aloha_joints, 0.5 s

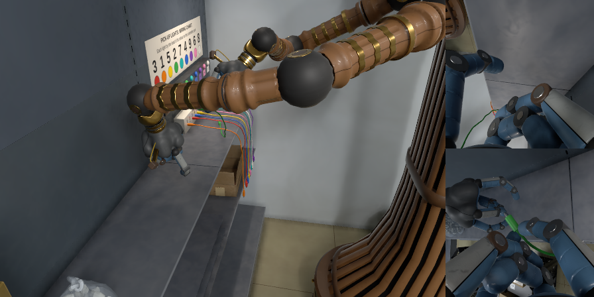R joints 16 61 -79 108 30 -74 -128, 713 217 1239, 58 46 -67, -58 -34 -74, 0, tips 0 27 137, 11 0 178, 0 -24 93, -11 0 178. L joints 49 80 -98 65 108 -74 -116, 795 353 1097, -4 -40 -92, 61 72 -34, 0, tips 0 -30 136, 44 0 176, 0 24 85, -45 0 176. Torso joints 552. Base. Camera 398 1190 1641, 24 -84 -48, -97 -24 -5
[0.853, 1.399, -1.715, 1.134, 1.892, -1.296, -2.028, 0.00, 0.000, -0.030, 0.136, 0.044, 0.000, 0.176, 0.000, 0.024, 0.085, -0.045, 0.000, 0.176, 0.276, 1.057, -1.373, 1.887, 0.516, -1.290, -2.243, 0.00, 0.000, 0.027, 0.137, 0.011, 0.000, 0.178, 0.000, -0.024, 0.093, -0.011, 0.000, 0.178, 0.552, 0.000, 0.000, 0.000]

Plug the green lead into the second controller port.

[0.898, 1.406, -1.710, 1.163, 1.878, -1.278, -1.934, 0.00, 0.000, -0.034, 0.126, 0.054, 0.000, 0.178, 0.000, 0.024, 0.089, -0.054, 0.000, 0.178, 0.304, 1.135, -1.255, 2.030, 0.642, -1.313, -2.279, 0.00, 0.000, 0.034, 0.123, -0.004, 0.001, 0.169, 0.000, -0.023, 0.104, 0.004, -0.002, 0.169, 0.553, 0.000, 0.000, 0.000]
